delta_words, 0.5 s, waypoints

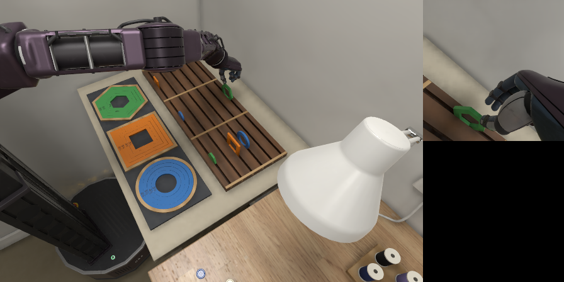R 56 605 701, 0 100 0, 85 0 52, 15, tips 13 26 105, 19 54 106, 5 53 106, -8 34 55, -18 33 50. Base. Camera 1567, -1 82 58, 100 1 0

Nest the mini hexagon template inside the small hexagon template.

R left 2 down 23 away 1 tipaway 1 close 7t500506500i501493500m500494500r500500499l500500499
